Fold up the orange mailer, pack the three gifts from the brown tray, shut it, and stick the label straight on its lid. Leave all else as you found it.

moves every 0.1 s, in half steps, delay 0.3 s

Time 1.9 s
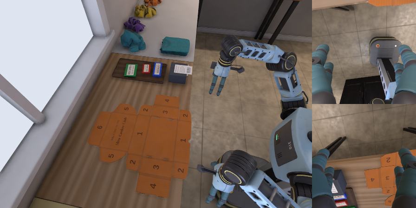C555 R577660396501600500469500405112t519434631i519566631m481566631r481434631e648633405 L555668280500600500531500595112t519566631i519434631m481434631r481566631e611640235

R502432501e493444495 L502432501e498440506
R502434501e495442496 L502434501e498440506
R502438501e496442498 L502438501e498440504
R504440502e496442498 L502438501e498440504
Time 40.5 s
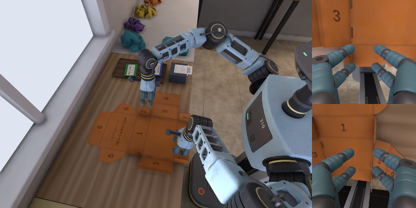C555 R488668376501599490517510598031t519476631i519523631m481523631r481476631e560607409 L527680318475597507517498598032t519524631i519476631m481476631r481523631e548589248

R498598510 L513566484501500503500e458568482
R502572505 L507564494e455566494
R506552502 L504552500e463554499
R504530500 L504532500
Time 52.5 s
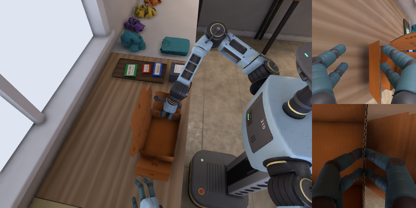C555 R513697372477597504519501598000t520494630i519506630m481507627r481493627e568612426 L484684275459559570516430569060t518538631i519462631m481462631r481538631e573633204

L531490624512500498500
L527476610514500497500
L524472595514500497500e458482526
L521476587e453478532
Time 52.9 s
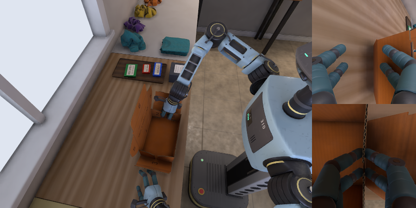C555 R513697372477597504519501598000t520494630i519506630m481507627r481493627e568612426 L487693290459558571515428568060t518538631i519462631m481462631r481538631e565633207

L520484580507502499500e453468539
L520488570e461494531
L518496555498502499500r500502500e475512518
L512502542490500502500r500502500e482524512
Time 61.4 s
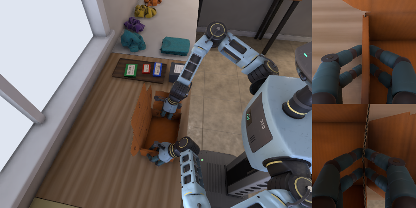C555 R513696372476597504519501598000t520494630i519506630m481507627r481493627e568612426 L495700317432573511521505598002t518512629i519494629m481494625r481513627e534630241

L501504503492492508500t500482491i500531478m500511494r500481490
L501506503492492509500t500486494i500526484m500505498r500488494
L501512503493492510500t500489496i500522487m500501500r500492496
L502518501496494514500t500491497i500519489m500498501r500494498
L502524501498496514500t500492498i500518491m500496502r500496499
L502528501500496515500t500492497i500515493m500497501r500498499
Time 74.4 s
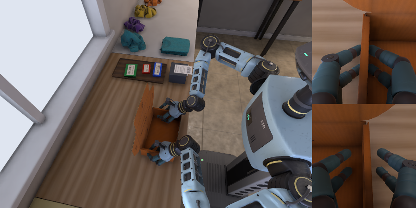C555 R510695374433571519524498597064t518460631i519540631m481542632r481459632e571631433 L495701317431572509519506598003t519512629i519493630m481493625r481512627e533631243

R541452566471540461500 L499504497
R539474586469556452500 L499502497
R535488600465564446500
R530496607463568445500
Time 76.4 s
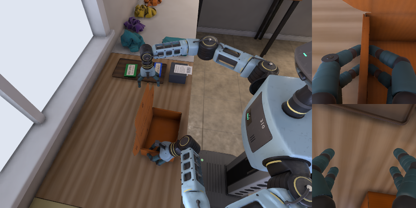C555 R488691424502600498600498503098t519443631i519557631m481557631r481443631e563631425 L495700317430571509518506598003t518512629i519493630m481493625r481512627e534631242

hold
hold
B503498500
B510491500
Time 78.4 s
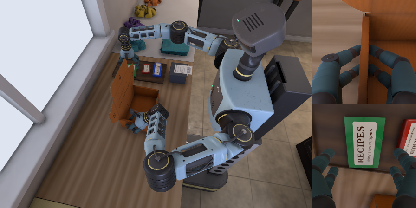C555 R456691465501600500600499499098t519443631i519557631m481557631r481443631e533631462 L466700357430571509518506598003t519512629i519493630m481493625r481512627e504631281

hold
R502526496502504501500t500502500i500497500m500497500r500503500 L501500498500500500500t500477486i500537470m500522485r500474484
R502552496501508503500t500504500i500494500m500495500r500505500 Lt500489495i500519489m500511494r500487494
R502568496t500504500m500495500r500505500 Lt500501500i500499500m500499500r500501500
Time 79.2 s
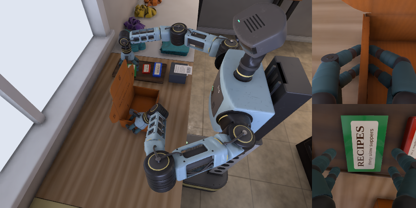C555 R456698464500600500600500496090t519447631i519553631m481553631r481447631e532634461 L466700357431572508518506598005t518513629i519492630m481492626r481513627e504631282

R503508499t500504500i500494500m500494500r500505500 L505492504509504499500i500486501m500487504r500511503
Rt500504500i500499500m500499500r500501500 L505490504510506498500t500504501m500492503r500503502
Rt500502500i500496501m500496501r500504501 L505490504510506498500r500500501
Rt500507500i500487500m500487500r500513500 Li500499500m500497501
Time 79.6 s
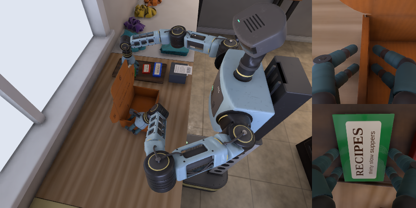C555 R456705464500600500600500496078t519452631i519546631m481546631r481452631e532637460 L466700357431572509519505598034t518526630i519476631m481478629r481526630e505630281

Rt500512500i500478499m500479499r500521499
Rt500514500i500476498m500477498r500524499 L503498499502502501500
R503498499i500477498 Lr500501500
R503492499
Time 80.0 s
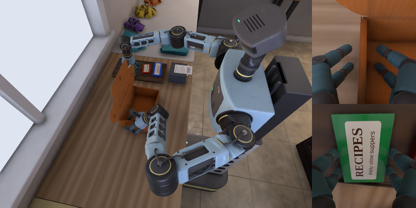C555 R456705464500600500600500496076t519453631i519545631m481545631r481453631e532637460 L466699358432572515522501598040t518528631i519472631m481473631r481528631e506630279

R503480499
R503456499
R504438500
R505444498
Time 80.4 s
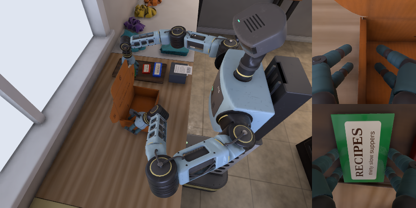C555 R456705464500600500600500496074t519454631i519544631m481545631r481454631e532637460 L466699357432572515522500597040t518528631i519472631m481472631r481528631e506630278

R505464498
hold
hold
hold
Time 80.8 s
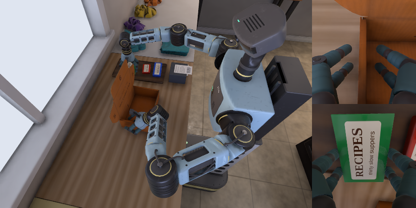C555 R456697464500600500600500496074t519454631i519544631m481545631r481454631e533634462 L466699357432572515522500597040t518528631i519472631m481472631r481528631e506630278

hold
hold
hold
R506496501
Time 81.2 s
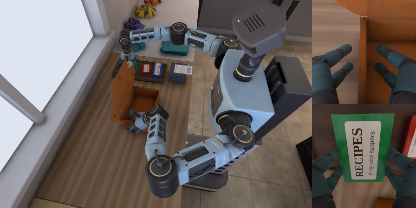C555 R456696464500600500600500496074t519454631i519544631m481545631r481454631e533633462 L466699357432572515522500597040t518528631i519472631m481472631r481528631e506630278

hold
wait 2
R503498497
hold
hold
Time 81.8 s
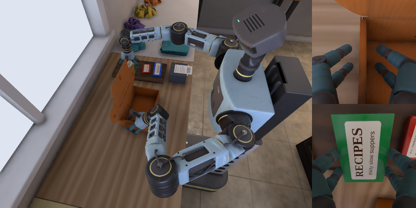C555 R456696465500600500600500496074t519454631i519544631m481545631r481454631e533633462 L466699357432572515522500597040t518528631i519472631m481472631r481528631e506630278

R541484481502484501500
R581470463504466502500
R619458446504450502500 L503498497
R640452438503442503500
R646450434503440503500
R643450431504438502500
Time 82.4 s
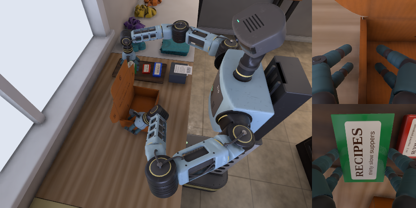C555 R460694462500600501600500502074t519454631i519544631m481545631r481454631e537631468 L466699357432572516522500597040t518528631i519472631m481472631r481528631e506630278

R627454422504438502500
R604462410504438500500e541484522
R568470392504438500500e497482497
R534480375504438500500e457482473
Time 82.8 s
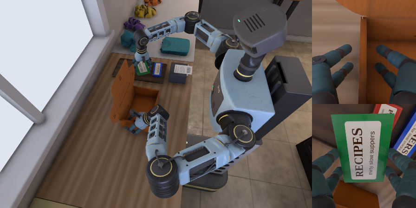C555 R481687453496600503594503533074t519454631i519544631m481545631r481454631e554628482 L467698357432572515522500597040t518528631i519472631m481472631r481528631e506630278

R502490359504438502500e425482451
R482496349504438502500
R470498341503438503500
R466500340503438503500
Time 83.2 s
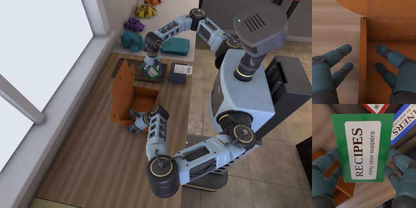C555 R494682438494600504579502562074t519454631i519544631m481545631r481454631e557625483 L467698357432572515522500597040t518528631i519472631m481472631r481528631e506630278

R466502342503440503500
R467510349503442503500
R471532370502450501500
R475562400499462497500
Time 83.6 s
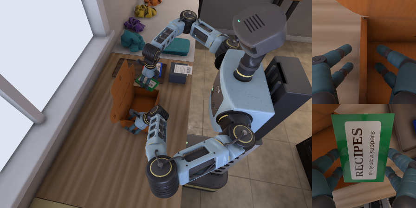C555 R490682414492600504554501584074t519454631i519544631m481545631r481454631e542623472 L466699357432572515522500598040t518528631i519472631m481472631r481528631e506630278

R483594438498476495500
R491614470495486491500
R496608489496494489500
R498584499496498489500
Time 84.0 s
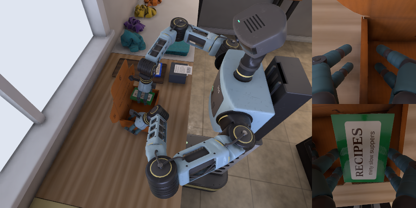C555 R484687391491600503526499597074t519454631i519544631m481545631r481454631e528627454 L466699357432572515522500598040t518528631i519472631m481472631r481528631e506630278

R501552503497500492500
hold
hold
R502502501
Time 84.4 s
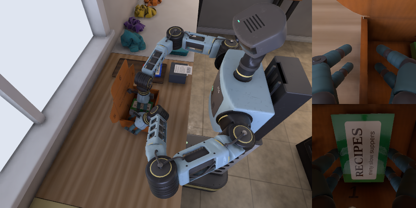C555 R483702389497600502522499597074t519454631i519544631m481545631r481454631e527633451 L466699357432572515522500597040t518528631i519472631m481472631r481528631e506630278

hold
hold
Rt500508501i500486500m500486500r500514500
Rt500501500i500498500m500498500r500502500
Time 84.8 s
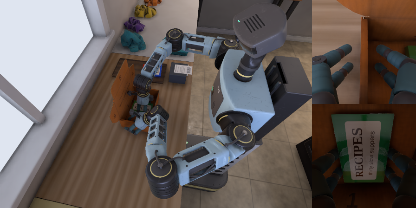C555 R483705389499600500522500597076t519453631i519545631m481545631r481453631e527635450 L466699357432572515522500597040t518528631i519472631m481472631r481528631e506630278

Rt500498500i500502500m500502500r500498500
Rt500496500i500504500m500504500r500496500
Rt500492500i500509500m500509500r500493500
Rt500491500i500510500m500510500r500491500
Rt500495500m500507500r500494500
Ri500503500
Ri500501500
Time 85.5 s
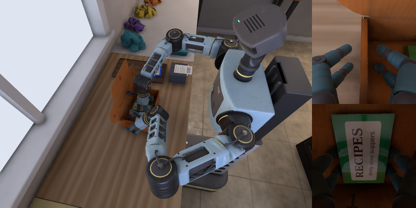C555 R483706389499600500522500597088t519447631i519551631m481551631r481448631e527635450 L466699357432572516522500597040t518528631i519472631m481472631r481528631e506630278

R502496501
R502488501
R504468502501500503500
R504438502502500505500e505462509
R507398505502502512500
R512378518503510514500
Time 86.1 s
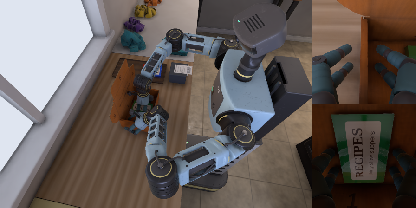C555 R483705389498600500522500597096t519444631i519556631m481556631r481444631e527635450 L466699357432572516522500597040t518528631i519472631m481472631r481528631e506630278

R519386547503526514500
R528414586501546509500
R535450626499566502500
R541476653496580498500
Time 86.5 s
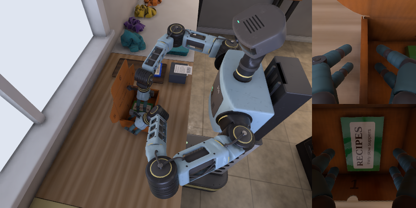C555 R483693389494600501523500597096t519444631i519556631m481556631r481444631e528628453 L466699357432572516522500597040t518528631i519472631m481472631r481528631e506631278

R545490669493588495500
R547498675494592493500
R547502675494594493500e613510592
R547508675494596493500
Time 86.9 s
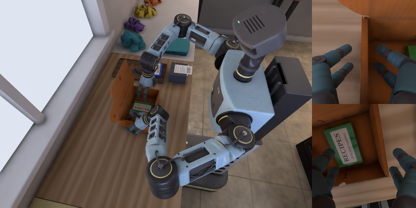C555 R488682405490599503551502586096t519444631i519556631m481556631r481444631e537623466 L466699357432572516522500597040t518528631i519472631m481472631r481528631e506631278

R545512674494596493500
R544516676494598493500
R544518676494598493500
R541518657494588493500
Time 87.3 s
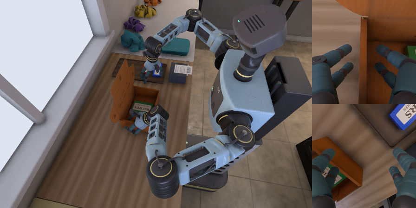C555 R495681432495600503586503552096t519444631i519556631m481556631r481444631e555625482 L466698357432572516522500597040t518528631i519472631m481472631r481528631e506630278

R530512608498560495500
hold
hold
hold
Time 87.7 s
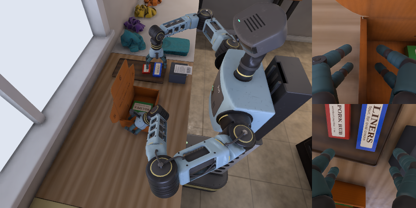C555 R501684459499600500600501503096t519444631i519556631m481556631r481444631e572628490 L466699357432572516522500597040t518528631i519472631m481472631r481528631e506630278

hold
R503500499
hold
hold
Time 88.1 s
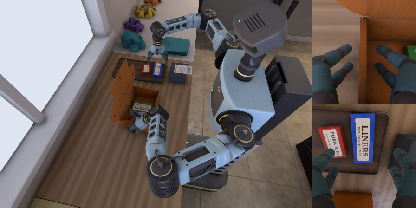C555 R503685466500600500599500489096t519444631i519556631m481556631r481444631e576629490 L466699357432572515522500597040t518528631i519472631m481472631r481528631e506630278

R501500498
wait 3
R501508498t500509500i500490500m500491500r500509500
R501518498t500511500i500488500m500488500r500512500
R501526498t500511500i500488500m500488500r500512500
R501530498t500511500i500489500m500488500r500511500
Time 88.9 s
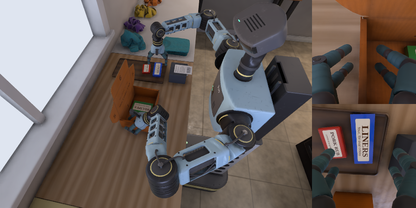C555 R503685466500600500599500489096t519444631i519556631m481556631r481444631e576629490 L466699357432572515522500597040t518528631i519472631m481472631r481528631e506630278

R501530498t500504500i500493500m500493500r500507500
R500530500t500516498i500476497m500476497r500524497
R500528500t500504500i500494500m500494500r500506500
R501528498t500516497i500478495m500478495r500523495
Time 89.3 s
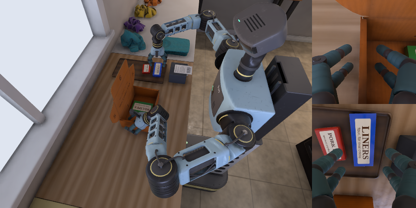C555 R503689466500600500599500489067t519459631i519542631m481542631r481458631e575630490 L466699357432572515522500597040t518528631i519472631m481472631r481528631e506630278

R499528497t500495501i500509501m500509501r500492501
R499530497499500502500i500510501r500490501
R501530498t500491501
R501530498
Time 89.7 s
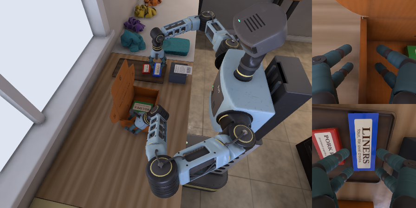C555 R503694466500600500599500489037t519471630i519525629m481524629r481476630e575631490 L466699357432572515522500597040t518528631i519472631m481472631r481528631e506630278

R501530498
R501530498e492500499
R501530498
R503528499
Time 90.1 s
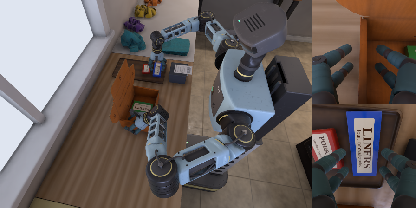C555 R502699466500600500599500489059t519462631i519537631m481537631r481463631e574632490 L466699357432572515522500597040t518528631i519472631m481472631r481528631e506630278

R503522499
hold
hold
hold
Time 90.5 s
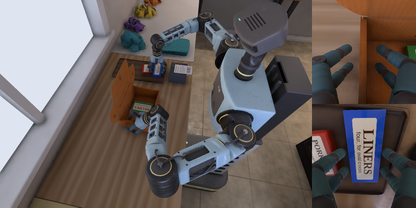C555 R502704466500600500599500489059t519462631i519537631m481538631r481462631e574633490 L466699357432572515522500597040t518528631i519472631m481472631r481528631e506630278

hold
hold
hold
R501496498
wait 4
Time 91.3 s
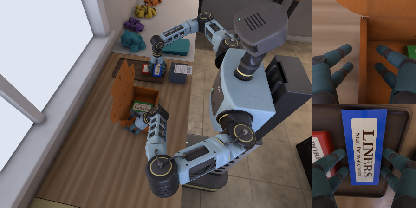C555 R502705466500600500599500489059t519462631i519537631m481538631r481462631e573633490 L466699357432572515522500597040t518528631i519472631m481472631r481528631e506630278

Rt500505500i500495500m500495500r500505500
hold
Rt500505500i500495500m500495500r500505500
Rt500501500i500499500m500495500r500505500
Rt500505499i500493499m500493499r500507499
Rt500510498i500485497m500485497r500515497
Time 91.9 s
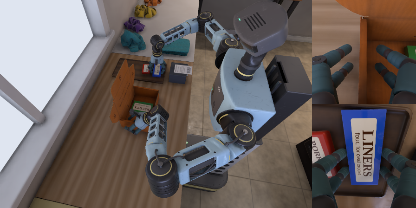C555 R502705466500600500599500489053t519466631i519535631m481535631r481466631e573633490 L466699357432572515522500597040t518528631i519472631m481472631r481528631e506630278

Rt500514497i500478495m500479495r500521495
Rm500479495
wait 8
R501494498
R501486498
R501468498
R503446497
R503442497
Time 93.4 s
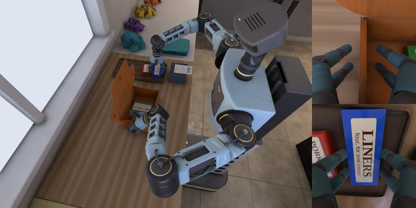C555 R502704466500600500599500489048t519468630i519533631m481533631r481468631e573633490 L466699357432572515522500597040t518528631i519472631m481472631r481528631e506630278

R503456499
R503476499
hold
hold
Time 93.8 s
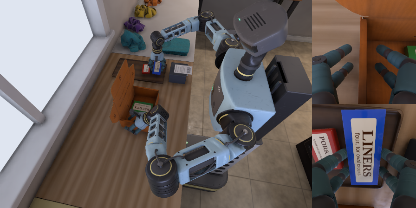C555 R502697466499600500599501489048t519468630i519533631m481533631r481468631e574632490 L466699357432572515522500597040t518528631i519472631m481472631r481528631e506630278

hold
R491478455502476501500
R482460410504450502500
R473442371505430504500e426474475
R471438355507422505500
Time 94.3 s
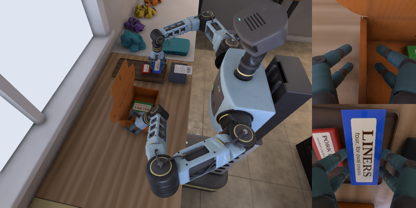C555 R502696466500600500599500489048t519468630i519533631m481533631r481468631e575631490 L466699357432572515522500597040t518528631i519472631m481472631r481528631e506630278

R471442350507420505500
R471448350507418505500 L503498499
R469460350505418504500
R467472349505418504500
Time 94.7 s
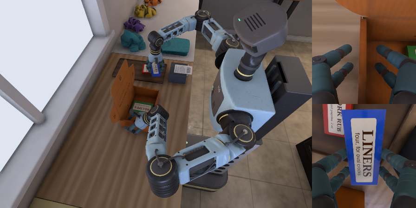C555 R498689451498600502598502519048t519468630i519533631m481533631r481468631e566628488 L466699357432572515522500598040t518528631i519472631m481472631r481528631e506630278

R464486345505418504500e398482417
R462494345505418504500e402484408
R463498343505418504500
R463504347505420504500
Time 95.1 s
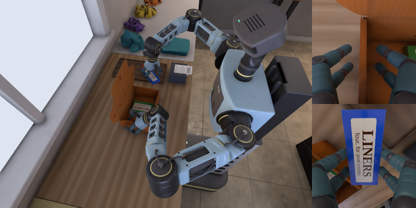C555 R493682428495600504581502559048t519468630i519533631m481533631r481468631e550624479 L466699357432572515522500598040t518528631i519472631m481472631r481528631e506630278

R468526367503430503500
R472552392500444500500
R479582432498464495500
R488604467496480489500
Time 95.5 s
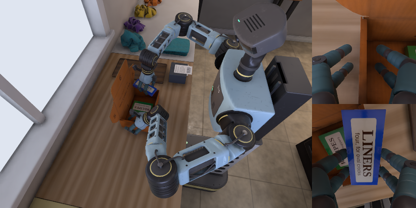C555 R486681403491600504547500588048t519468630i519533631m481533631r481468631e535622464 L466699357432572515522500598040t518528631i519472631m481472631r481528631e506630278

R494598489494492489500
R498576499496498489500
R501546503497500492500
hold
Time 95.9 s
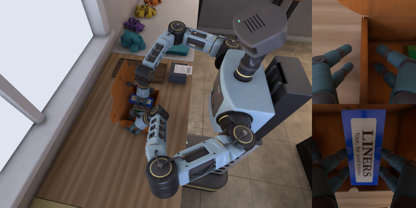C555 R482691389493600503523499597048t519468630i519533631m481533631r481468631e527627452 L466699357432572515522500597040t518528631i519472631m481472631r481528631e506630278

hold
hold
hold
hold
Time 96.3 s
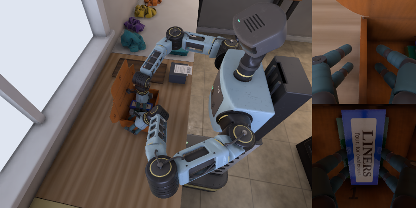C555 R482701389499600501522500598048t519468630i519533631m481533631r481468631e527633451 L466699357432572515522500597040t518528631i519472631m481472631r481528631e506630278

hold
hold
hold
R501500503
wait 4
Rt500506499i500490498m500490498r500510498
Rt500499500i500499500m500499500r500499500
Rt500498500i500502500m500502500r500498500
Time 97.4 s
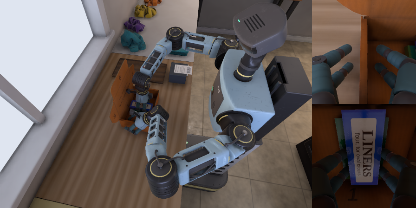C555 R482702389499600500522500597049t519468630i519533631m481533631r481468631e527633451 L466699357432572516522500597040t518528631i519472631m481472631r481528631e506630278

Rt500496500i500504500m500504500r500496500
Rt500490500i500510500m500510500r500490500
Rt500489500i500511500m500511500r500489500
Rt500493500i500507500m500508500r500492500
Rm500503500r500497500
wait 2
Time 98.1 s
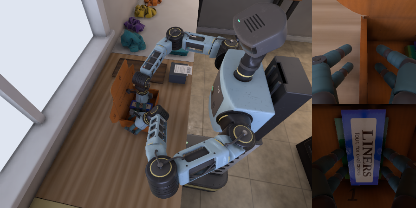C555 R482702389499600500522500597071t519456631i519543631m481543631r481457631e527633451 L466699357432572516522500597040t518528631i519472631m481472631r481528631e506630278

R504498500
hold
R504490502
R502476501499500502500
R504448502499500506500
R506414501502502512500
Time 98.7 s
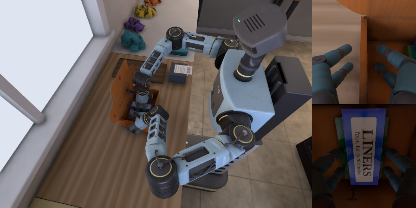C555 R482702389499600500522500597073t519455631i519544631m481545631r481456631e527633451 L466699357432572516522500597040t518528631i519472631m481472631r481528631e506630278

R513396516504508515500
R521400542504520515500
R527424579502536510500
R534456615498552504500e561474587
